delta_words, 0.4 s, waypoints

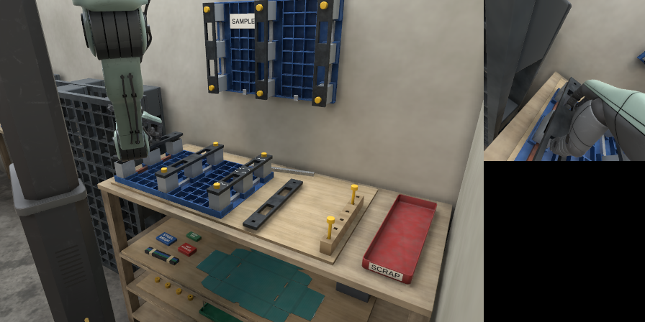R -416 518 1418, 0 100 0, 56 0 83, 45, tips 19 12 149, 19 100 150, 8 53 77, -14 49 69. Base. Camera 1447, -1 40 92, 100 3 0

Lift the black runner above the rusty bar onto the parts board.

R right 9 up 12 near 6 tipaway 0 close 15t504541492i504461492m500500499r500503498 B500500500
